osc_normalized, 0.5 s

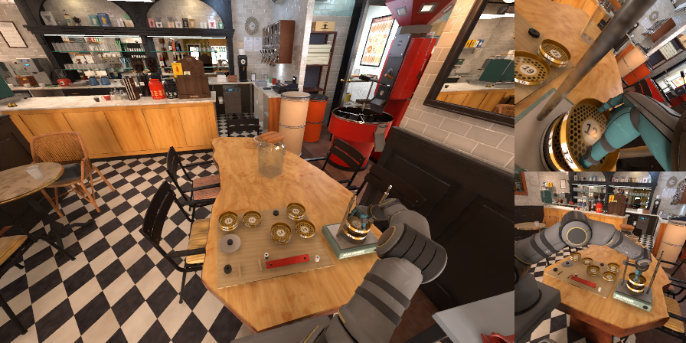R 465 -414 146, 0 0 -100, 99 -15 0, 52, tips 6 -7 104, 16 79 107, 5 37 63. Base. Camera 26 140 788, 81 -16 -56, -20 -98 0

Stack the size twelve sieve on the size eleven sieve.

[0.008, -0.002, -0.125, -0.049, -0.037, 0.001, -1.00, 0.000, 0.000, 0.000, 0.000, 0.000, 0.000, 0.000, 0.000, 0.000, 0.000, 0.000, 0.000]
